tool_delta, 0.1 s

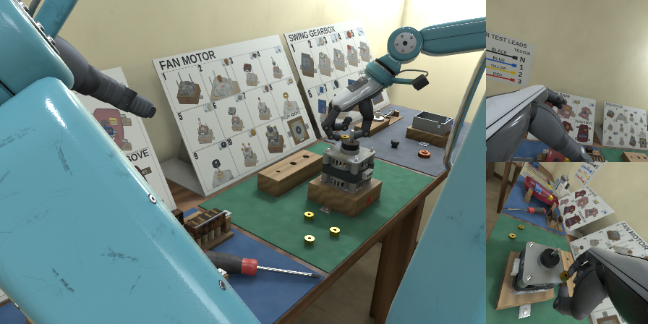R 225 376 894, 0 100 0, -99 0 -15, 11, tips 18 29 106, 18 66 109, 7 43 74. L -130 112 370, 33 50 80, 89 13 -44, 96, tips 15 12 123, 21 -106 124, 4 -106 125. Base. Camera 484, 1 43 90, 100 -2 0

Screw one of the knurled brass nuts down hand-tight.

R500515500500500500499t500500500i499498498m500500500 L500500501 B500500500
